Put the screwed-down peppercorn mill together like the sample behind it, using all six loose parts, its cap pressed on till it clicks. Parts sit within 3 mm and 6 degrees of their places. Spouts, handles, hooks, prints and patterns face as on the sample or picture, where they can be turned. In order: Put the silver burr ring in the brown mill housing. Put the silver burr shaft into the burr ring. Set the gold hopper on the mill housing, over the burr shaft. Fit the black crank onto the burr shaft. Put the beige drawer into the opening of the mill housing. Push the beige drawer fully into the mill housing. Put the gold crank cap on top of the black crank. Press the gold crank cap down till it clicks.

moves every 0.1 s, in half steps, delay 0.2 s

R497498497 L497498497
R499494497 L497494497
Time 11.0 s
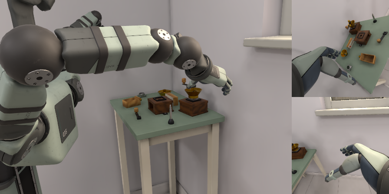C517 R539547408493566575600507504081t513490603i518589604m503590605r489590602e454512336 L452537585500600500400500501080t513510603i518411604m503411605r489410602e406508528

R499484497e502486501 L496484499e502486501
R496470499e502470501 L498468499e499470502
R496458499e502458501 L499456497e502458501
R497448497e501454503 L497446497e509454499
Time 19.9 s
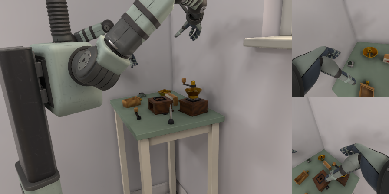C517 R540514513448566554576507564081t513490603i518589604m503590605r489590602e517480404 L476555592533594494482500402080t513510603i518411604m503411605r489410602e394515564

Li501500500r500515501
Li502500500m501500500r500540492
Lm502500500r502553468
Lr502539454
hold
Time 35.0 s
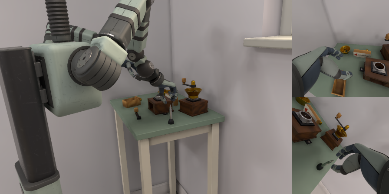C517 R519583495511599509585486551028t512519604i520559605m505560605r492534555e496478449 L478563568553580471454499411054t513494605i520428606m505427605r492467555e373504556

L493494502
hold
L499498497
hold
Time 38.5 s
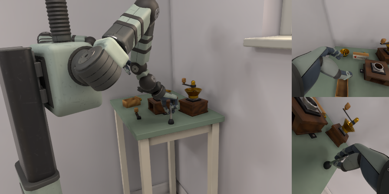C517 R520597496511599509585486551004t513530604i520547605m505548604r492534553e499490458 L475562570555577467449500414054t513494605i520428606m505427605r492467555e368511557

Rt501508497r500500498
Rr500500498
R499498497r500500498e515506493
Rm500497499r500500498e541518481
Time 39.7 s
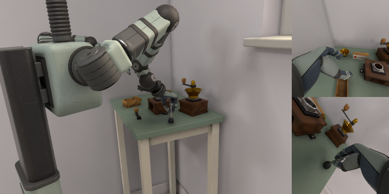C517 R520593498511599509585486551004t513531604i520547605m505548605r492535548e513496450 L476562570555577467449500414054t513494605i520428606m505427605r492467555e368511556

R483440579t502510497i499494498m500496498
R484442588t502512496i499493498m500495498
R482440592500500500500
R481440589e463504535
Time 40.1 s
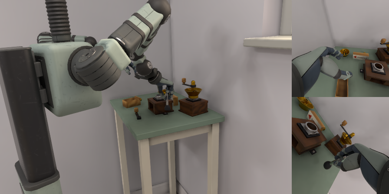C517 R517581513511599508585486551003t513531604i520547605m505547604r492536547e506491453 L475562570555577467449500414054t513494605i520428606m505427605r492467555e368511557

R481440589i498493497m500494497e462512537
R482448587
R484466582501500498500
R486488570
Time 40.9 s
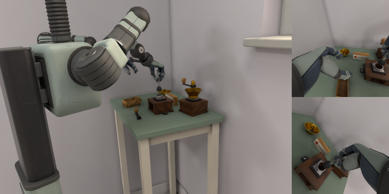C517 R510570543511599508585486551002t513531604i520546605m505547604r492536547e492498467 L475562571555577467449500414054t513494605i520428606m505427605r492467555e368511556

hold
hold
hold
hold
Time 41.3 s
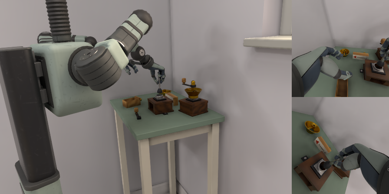C517 R511572543512599508585486551002t513531604i520546605m505547604r492536547e493499468 L475562570555577467449500414054t513494605i520428606m505427605r492467555e368511556

hold
hold
hold
hold
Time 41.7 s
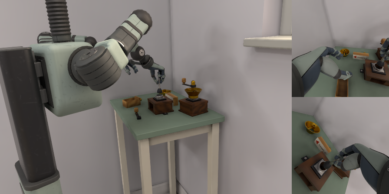C517 R511572543512599508585486551002t513531604i520546605m505547604r492536547e493499468 L475562570555577467449500414054t513494605i520428606m505427605r492467555e368511556

R500496496
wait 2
R498508499501502503500
R496518500
R496520499
R499516497
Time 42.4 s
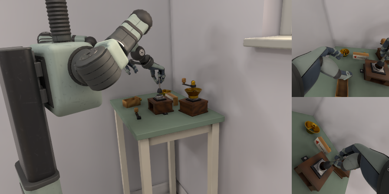C517 R511573543511599508586487550002t513531604i520546605m505547604r492536547e493500468 L475562570555577467449500414054t513494605i520428606m505427605r492467555e368511556

R499520497
R498524495
R498524495
R499518497e506524507
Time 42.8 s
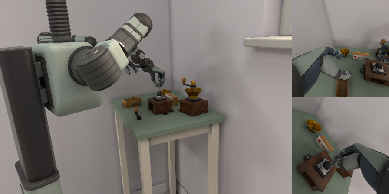C517 R510578544510599508586487550002t513531604i520546605m505547604r492536547e493503469 L475562570555577467449500414054t513494605i520428606m505427605r492467555e368511556

R501508498e511524504
R501502496
R500500496
hold
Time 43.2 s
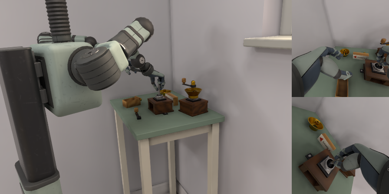C517 R510581544510599508586487550002t513531604i520546605m505547604r492536547e495506470 L475562570555577467449500414054t513494605i520428606m505427605r492467555e368511556

hold
hold
hold
Rt501509497i499495498m500496498 L511506506501494503500i500501500m500502500
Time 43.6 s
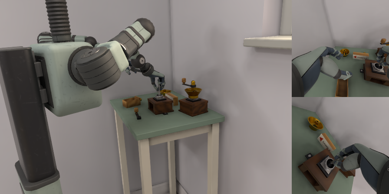C517 R510581543511599508586487550002t513531604i520546605m505547604r492536547e495507470 L475562570555577467449500414054t513494605i520428606m505427605r492467555e368511556

Rt500503499i500498499m500499499 L522516515501486503500t500496500i500504500m500505500
Rt500499500i500501500m500501500 L539528526500478504500
L552538537502470507500i500505500m500505500
Rt500499500i499501500m500501500 L563544543503466510500t499496500i500504500m500504500
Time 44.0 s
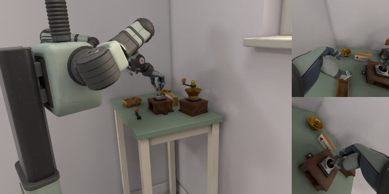C517 R510581543511599508586487550004t513530604i521547605m505548604r492536547e495507470 L480565574557578472457499410048t513492605i520431606m505431605r492467555e376505558

R500496496i500501500 L568548547503462508500t499496500
R498482495t500497500i500503500m500503500 L568548547502462507500
R498464495t500493500i500509500m500508500r500499502 L568548547502462507500i500502500m500502500
R497442490501500503500t500492500i500510499m500509500r500499504 L568546547503462508500t501494499i499504499m500504499r500500499
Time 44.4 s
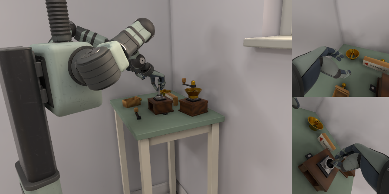C517 R510580543510599508586487550008t513529604i520549605m505549604r492536547e495506470 L494576585556582488482498402040t512488605i520435606m505435605r492467555e404498559

R501432479504500506500i500507500m500506501r500499505 L568546547503462508500t500500499i500501500m500501500r500500501
R514444456513498511500m500503501r500499505 L565544544503464508500t500499500i500499500m500499500
R525464435521496519500r500499504 L560540540502466507500t500501500
R532478422525494524500r500499503e606486395 L547528529502474505500
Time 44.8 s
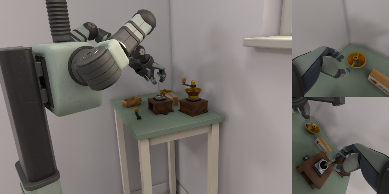C517 R511568540506599512586488550024t513521604i520558605m505558605r492534552e500497463 L508586597553585504509499400036t513486604i520436605m505437605r492467555e431506554

R532484420527492525500r500500502e605504382 L532518518503482503500
R530488421525492524500e592516377 L514506509501490503500
R529488423526494523500 L502500505
R528486425526494523500
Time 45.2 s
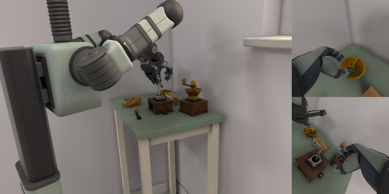C517 R518565524488595530585494553025t513521604i520558605m505558605r492534555e521496438 L515592602548587511523500403037t513486604i520435605m505436605r492467556e444515548

R531488424525492524500
R530490426525492524500
R529490434522494521500
R521492450518496515500
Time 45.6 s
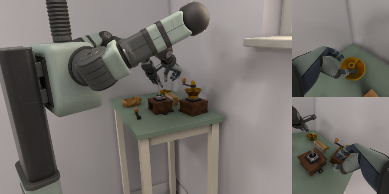C517 R524562509471584546583498556025t513521604i520558605m505558605r492534555e532503409 L515591602548587512523500403037t513486604i520435605m505436605r492467556e444515548

R513494466511498511500
R504496484 L496500500
R500498496502500501500
hold
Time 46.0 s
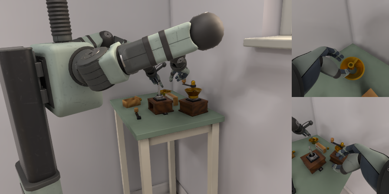C517 R527561502463577552582500558025t513521604i520558605m505558605r492534555e533509395 L515591602548587512523500403037t513486604i520435605m505436605r492467556e445515548

hold
hold
hold
R497500501
R497500503
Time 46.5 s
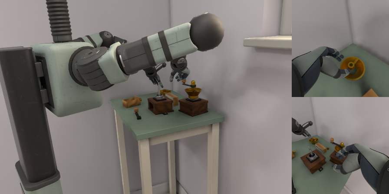C517 R527561502463577553582499558025t513521604i520558605m505558605r492534555e533510394 L515592602548587512523500403037t513486604i520435605m505436605r492467556e445515548

hold
R496500500499500502500
R496498499
hold
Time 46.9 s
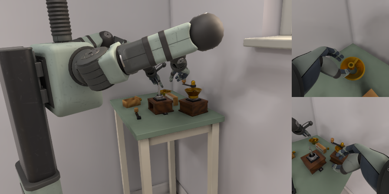C517 R527561502463577553582500558025t513521604i520558605m505558605r492534555e533509395 L515592602548587512523500403037t513486604i520435605m505436605r492467556e445515548

L501502498t500499500i500501500
L505512498t500495500i500503500m500503500r500500499
L511524498t500499500i500501500m500501500
L517532500501498498500t500497500i500502500m500502500
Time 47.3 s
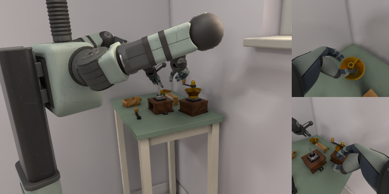C517 R527561502463577552582500558025t513521604i520558605m505558605r492534555e533509395 L516593602548587512523500403035t513484604i520436605m505436605r492467556e445516547

L517532500t500501500
R498500499 L515526499
L509516499r500500501
hold
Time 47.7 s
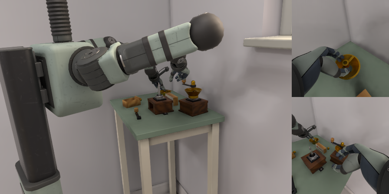C517 R527561502463576553582500558025t513521604i520558605m505558605r492534555e533509395 L520599602549587512524500403032t513483604i520438605m505438605r492467555e450524545

hold
L496498499
hold
hold
hold
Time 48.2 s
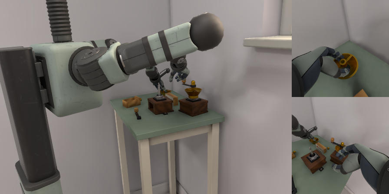C517 R527561502463576553582500558025t513521604i520558605m505558605r492534555e533509395 L520600602549586512524500403033t513484604i520438605m505438605r492467556e451525544

hold
L496498499
L496498500
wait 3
Lt500497500i500504500m500503500
Lt500496500i500505500m500505500
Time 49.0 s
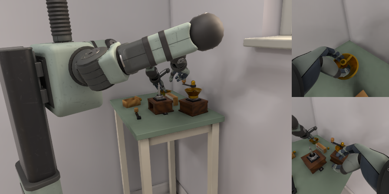C517 R527561502463576553582500558025t513521604i520558605m505558605r492534555e533509395 L520600603549586512524500403033t513484604i520438605m505438605r492467556e450525544

Lt500496500i500505500m500505500
Lt500496500i500505500m500505500
Lt500496500i500505500m500505500
Lt500496500i499500500m500505500
Lt500496500i500499500m500505500
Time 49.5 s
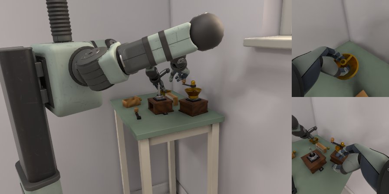C517 R527561502463576552582500558025t513521604i520558605m505558605r492534555e533509395 L520600603549586512524500403023t513479604i520444606m505444605r492467556e450525544

Lt500496500m500501500
Lt499500500i500501500m500501499
Lt500496499i500504499m500504498r500500499
Lt501491497i499507498m500507497r500500497
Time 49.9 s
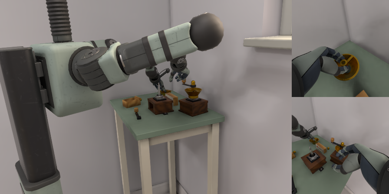C517 R527561502463576553582500558025t513521604i520558605m505558605r492534555e533509395 L520600603549586512524500403018t513476604i520445605m505446605r492467556e450525544

Lt501487496i499507498m500508497
Lt501492498i499504499m500505498
Lr500500498
Lr500500498
Lr500500498
hold
L496490499r500500498
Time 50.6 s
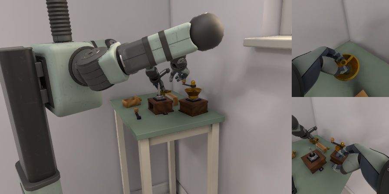C517 R527561502463576553582500558025t513521604i520558605m505558605r492534555e533509395 L520600603549586512524500403015t513475604i520446605m505448605r492466551e451525544

L496474499
L496448494500504500500t501491497r500499498
L492426486500510500500t501489497i500505499m500505498r500499498
L490422477500520500500t501488497m500506498
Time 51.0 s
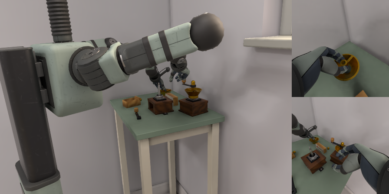C517 R527561503463577552582500558025t513521604i520558605m505558605r492534555e533509395 L520596602549587512523500403015t513475604i520446605m505448605r492466549e449521545

L489440468500530500500t501488496i499506498r500499499
L486462463500536500500t501487496i499507498m499508497r500499499
L489470462500536500500
L490472460500536500500r500499499e454474521
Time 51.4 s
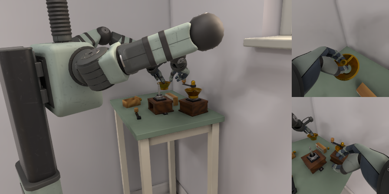C517 R527561502463576553582500558025t513521604i520558605m505558605r492534555e533509395 L519583596550587502504500400015t513475604i520447605m506448605r492465548e440507549

L490472460500536500500
L490472460500538500500
L490472460500538500500
L490474460498538499500
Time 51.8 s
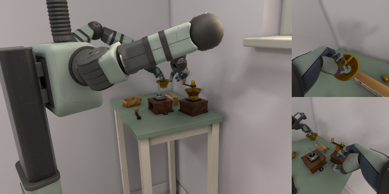C517 R527561503463577552582500558025t513521604i520558605m505558605r492534555e533509395 L518578587549587489477501403014t513475604i520447605m505448605r492464547e429501553

L492472460498536499500
L492472460500536500500
L492472459500536500500
L492472459500536500500
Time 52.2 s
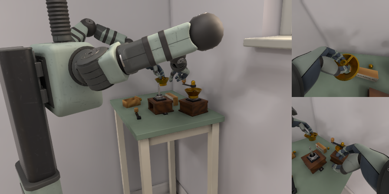C517 R527561503463577552582500558025t513521604i520558605m505558605r492534555e533509395 L516573578544587476452501412014t513475604i520447605m505448605r492464547e422498554

L492472460500538500500
L492474460500538500500
L492472459498536499500
L492472459498536499500
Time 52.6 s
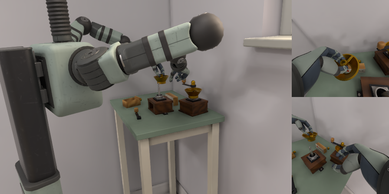C517 R527561502463577552582500558025t513521604i520558605m505558605r492534555e533509395 L515567570536587465430501429014t513475604i520447605m505448605r492464547e416495555

L492470459500536500500
L492472459500538500500
L492472459500536500500
L492472459500536500500
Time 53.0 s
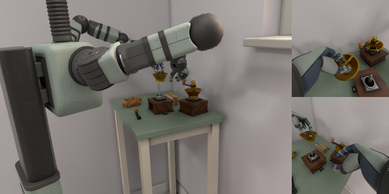C517 R527561502463577552582500558025t513521604i520558605m505558605r492534555e533509395 L513562561526586457413501450014t513475604i520447605m505448605r492464547e414494554

L492472459500538500500
L494474459500538500500
L495472457500536500500
L495480457500534500500
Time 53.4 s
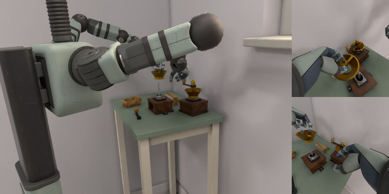C517 R527561502463577552582500558025t513521604i520558605m505558605r492534555e533509395 L512557552513587452403501475014t513475604i520447605m505448605r492464547e415492553

L493494461500532500500
L494510472499526502500
L495524485
L498526495498504499500
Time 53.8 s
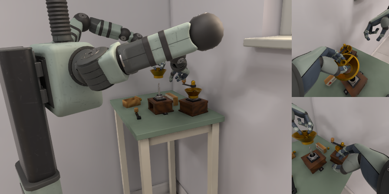C517 R527561502463577553582500558025t513521604i520558605m505558605r492534555e533509395 L511556545501587450400500498014t513475604i520447605m505448605r492464547e418492553

L497516497
hold
hold
hold
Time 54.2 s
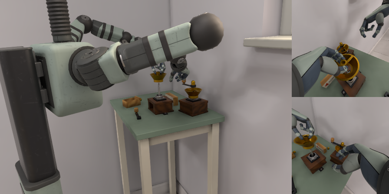C517 R527561503463577552582500558025t513521604i520558605m505558605r492534555e533509395 L511560544500586449400500500014t513475604i520447605m505448605r492464547e419494553

L498498499
hold
hold
Lt502486496i498507498m500507498
hold
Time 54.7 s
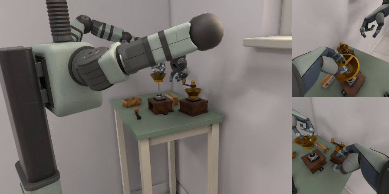C517 R527561502463577552582500558025t513521604i520558605m505558605r492534555e533509395 L511560544500586449400500500014t513475604i520447605m505448605r492464547e419494553

hold
hold
L498506499505498498500
L497518501508496495500
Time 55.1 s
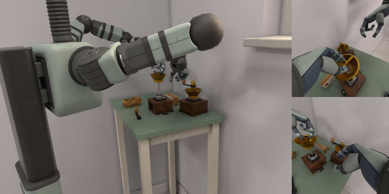C517 R527561502463577552582500558025t513521604i520558605m505558605r492534555e533509395 L511560544500586449400500500014t513475604i519447605m505448606r492464547e419494553

L496534500
L497544501
L498542499
L499528497
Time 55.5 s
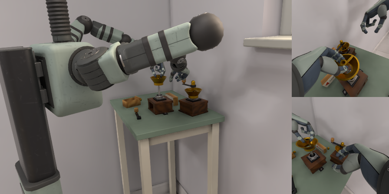C517 R527561502463577553582500558025t513521604i520558605m505558605r492534555e533509395 L510567545503588453400503498014t513475604i519447605m505448606r492464547e420496554

L497520497501500498500
L497520497
L496524499
L498524499
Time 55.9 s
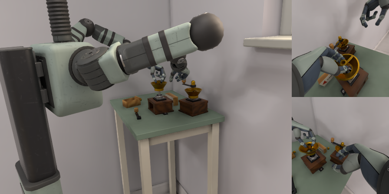C517 R527561502463577552582500558025t513521604i520558605m505558605r492534555e533509395 L511573544504588453400503498014t513475604i519447605m505448606r492464547e421499555

L500522500
L498520499
L498516499
L498512499
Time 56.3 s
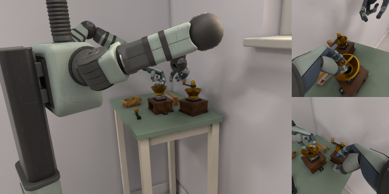C517 R527561503463577552582500558025t513521604i520558605m505558605r492534555e533509395 L511578545504588453400503498014t513475604i519447605m505448606r492464547e423502556

L498506499e502514505
hold
L498498499
hold
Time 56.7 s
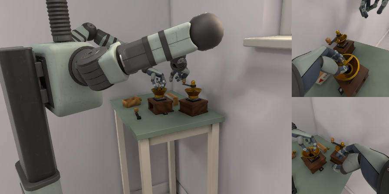C517 R527561502463577552582500558025t513521604i520558605m505558605r492534555e533509395 L511580545504588453400503498014t513475604i519447605m505448606r492464547e423504557

hold
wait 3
L497498497t501490497i500506498m500506497
Lt500497499i500502499m500502499
Lt500501500i500499500m500499500
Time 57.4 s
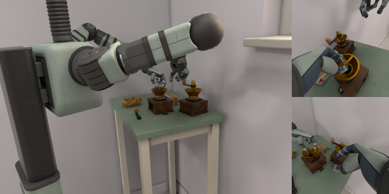C517 R527561502463577552582500558025t513521604i520558605m505558605r492534555e533509395 L511580545504588453400503498014t513475604i519447605m505448606r492464547e423504557

hold
Li500499500m500499500
L498498499t500501500i500499500m500499500
Lt500503500i500497500m500497500
Lt500507500i500493500m500492500r500501502
Lt500509500i500491500m500489499r500501504
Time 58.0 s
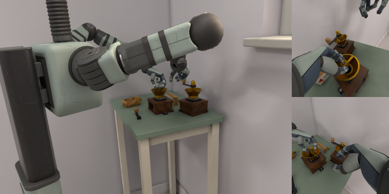C517 R527561502463577552582500558025t513521604i520558605m505558605r492534555e533509395 L511580545504588453400503498019t512477604i519445605m505446606r492464547e423504557

Lt500507500r500501504
Lr500501505
Lt500501500m500499500r500501504
Lr500501504
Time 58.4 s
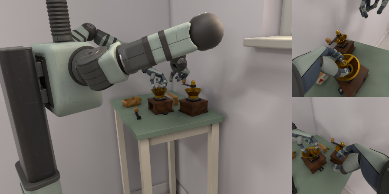C517 R527561502463577552582500558025t513521604i520558605m505558605r492534555e533509395 L511580545504588453400503498037t512485604i519436605m505436605r492465551e423504557

hold
hold
L498498499
L498494499
L498480506
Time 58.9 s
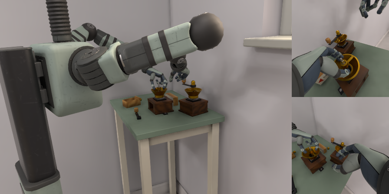C517 R527561502463577552582500558025t513521604i520558605m505558605r492534555e533509395 L511580545504588453400503498038t512486604i519435605m505435605r492466555e423504557

L496462509
L496434511
L494420511500496500500
L484442509502484501500
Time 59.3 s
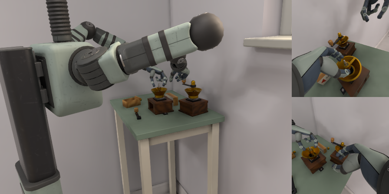C517 R527561503463577552582500558025t513521604i520558605m505558605r492534555e533509395 L510573547504588453400503498038t512486604i519435605m505435605r492466555e420500556

L473480505501470503500
L466506504499462502500
L466514504500460500500
L468516505502460501500
